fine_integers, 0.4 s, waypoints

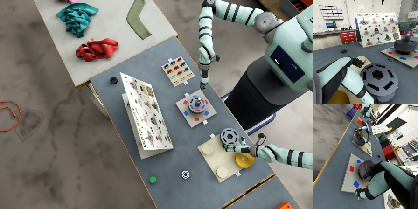R 471 -177 104, 8 -3 -100, 50 86 1, 21, tips 13 16 104, 13 63 106, 6 36 62. L 498 178 48, -11 -63 -77, -98 17 0, 81, tips 13 19 99, 18 -98 99, 3 -98 100. Base. Camera 930 186 1279, -14 -31 -94, -86 50 -4
47063,-17657,10405,7999,29513,-113,2125,1250,1570,10445,1273,6265,10566,566,3644,6160,49844,17818,4798,16357,-19486,5957,8060,1268,1920,9890,1777,-9761,9944,346,-9827,10034,0,0,0

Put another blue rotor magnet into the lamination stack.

45343,-25457,8656,15186,27029,-36,2168,1264,1614,10447,1276,6271,10564,567,3643,6222,49840,17807,4790,16364,-19487,5951,8060,1267,1958,9828,1781,-9768,9880,345,-9818,10038,10,-9,-2
